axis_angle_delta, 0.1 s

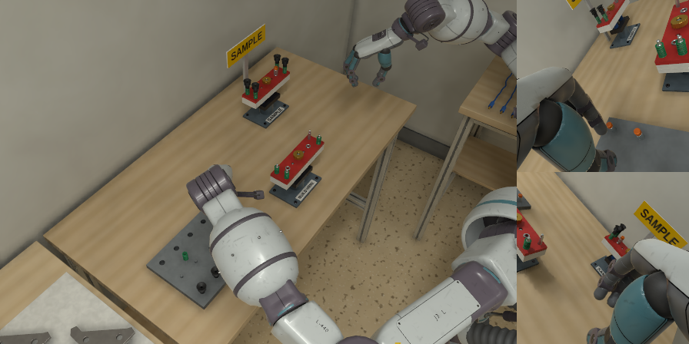R 679 -36 239, 0 0 -100, 83 56 0, 40, tips 22 27 153, 34 88 155, 9 89 154. L 694 521 139, 4 -5 -100, -79 61 -6, 12, tips 22 -35 153, 23 -81 155, 8 -54 93. Camera 92 997 1123, 47 -47 -75, -71 -71 0

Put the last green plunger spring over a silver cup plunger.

right position: 0.0 0.0 0.0; gripper: 4.1; thumb: 0.0 0.0 0.0; middle: 0.0 0.0 0.0
left position: 0.4 5.2 -1.6; rotation: 0.82 0.00 0.57 0.9; gripper: 1.2; thumb: 0.0 0.0 0.0; index: 0.0 0.0 0.0; middle: 0.0 0.0 0.0
